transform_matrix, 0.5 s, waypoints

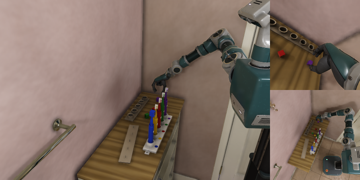R 355 -634 957, 1 0 -100, 91 -42 0, 38, tips 15 20 124, 23 74 125, 6 74 126, -10 41 66, -21 39 60. Base. Camera 489 792 1703, 2 -89 -46, -100 -3 1
matrix: 0.424 0.905 0.006 0.355 0.905 -0.424 0.004 -0.634 0.006 0.003 -1.000 0.957; gripper: 0.038; thumb: 0.015 0.020 0.124; index: 0.023 0.074 0.125; middle: 0.006 0.074 0.126; ring: -0.010 0.041 0.066; little: -0.021 0.039 0.060
base: 0.000 0.000 0.000

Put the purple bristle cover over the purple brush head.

matrix: 0.435 0.901 0.004 0.354 0.901 -0.435 0.002 -0.660 0.003 0.003 -1.000 0.912; index: 0.024 0.074 0.125; middle: 0.006 0.073 0.125; little: -0.021 0.039 0.059
